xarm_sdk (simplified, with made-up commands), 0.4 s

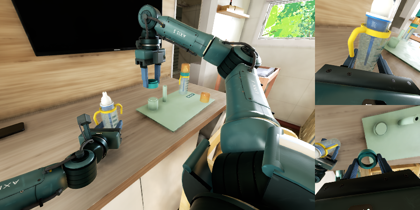R 420 -409 181, 0 0 -100, -1 -100 0, 54. L 471 -239 48, 67 -73 -16, -74 -68 -1, 55. Base. Head -49 29. Camera 89 -68 337, 58 -66 -48, -75 -66 0
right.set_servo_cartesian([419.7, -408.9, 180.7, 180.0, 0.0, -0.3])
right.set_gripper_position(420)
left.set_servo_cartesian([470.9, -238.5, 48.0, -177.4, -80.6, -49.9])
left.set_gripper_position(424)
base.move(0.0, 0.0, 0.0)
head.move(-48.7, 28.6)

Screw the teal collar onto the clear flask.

right.set_servo_cartesian([447.7, -311.5, 206.9, 180.3, 0.1, 14.6])
right.set_gripper_position(378)
left.set_servo_cartesian([471.1, -237.9, 46.1, -177.2, -80.4, -50.2])
left.set_gripper_position(320)
